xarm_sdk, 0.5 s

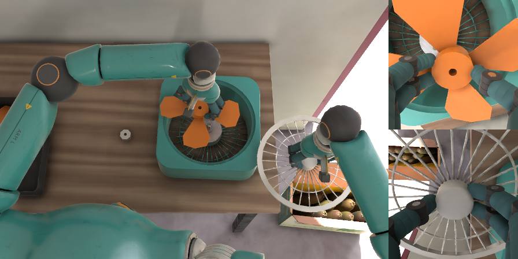R 340 -443 170, 0 -1 -100, -10 99 -1, 31, tips 0 -25 145, 12 23 146, -12 25 146. L 453 -167 154, -1 1 -100, 34 94 0, 36, tips 0 27 145, 12 -26 146, -12 -26 146. Base. Camera 22 -200 1156, 35 4 -94, 12 -99 0
right.set_servo_cartesian([340.2, -442.8, 170.4, -179.6, -0.3, -174.2])
right.set_gripper_position(212)
right.move_thumb(0.0, -24.9, 144.9)
right.move_index(11.5, 22.7, 145.9)
right.move_middle(-11.5, 24.6, 145.8)
left.set_servo_cartesian([453.1, -167.4, 154.2, 179.9, -0.7, 160.2])
left.set_gripper_position(242)
left.move_thumb(0.0, 26.8, 144.9)
left.move_index(11.5, -26.3, 146.5)
left.move_middle(-11.5, -26.0, 146.2)
base.move(0.0, 0.0, 0.0)

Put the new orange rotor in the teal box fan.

right.set_servo_cartesian([340.1, -442.9, 170.6, -179.6, -0.3, -174.2])
right.set_gripper_position(112)
right.move_thumb(0.0, 5.6, 131.7)
right.move_index(11.5, -3.2, 135.0)
right.move_middle(-11.5, -3.9, 133.1)
left.set_servo_cartesian([439.4, -194.5, 122.2, 180.1, -0.6, 160.2])
left.set_gripper_position(141)
left.move_thumb(0.0, 8.2, 138.9)
left.move_index(11.5, -10.5, 141.5)
left.move_middle(-11.5, -12.2, 142.4)
base.move(-0.1, -0.1, 0.0)
